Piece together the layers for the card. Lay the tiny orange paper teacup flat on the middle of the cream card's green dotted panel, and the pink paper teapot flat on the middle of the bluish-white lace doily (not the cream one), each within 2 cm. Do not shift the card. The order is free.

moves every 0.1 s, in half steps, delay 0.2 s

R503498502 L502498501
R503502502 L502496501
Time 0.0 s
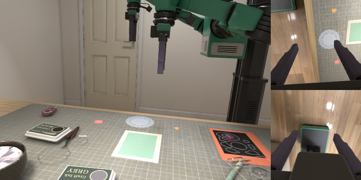C514 R495498515500600500517500598080e553450560 L522522410500600500482500402080e591484390

R502508501e499510497 Le496508500
R502518501e499520497 Le493516500
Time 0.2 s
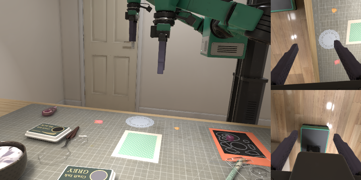C514 R495498515500600500517500598080e553450560 L522522410500600500482500402080e591484390

R503524502e499530497 Le488522500
R503530502e499534497 Le487526499
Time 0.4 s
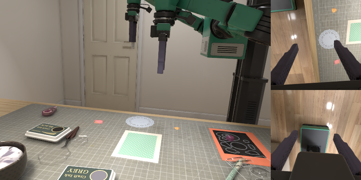C514 R495500515500600500517500598080e553452560 L522522410500600500482500402080e590486390

R503534502e499538497 Le486528500
R502534501e499538497 Le486526500
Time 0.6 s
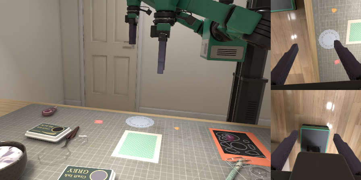C514 R495504515500600500517500598080e553456560 L522522410500600500482500402080e589489390

R503532502e499536497 L503498502e488520500
R503526502e499530497 Le493510500
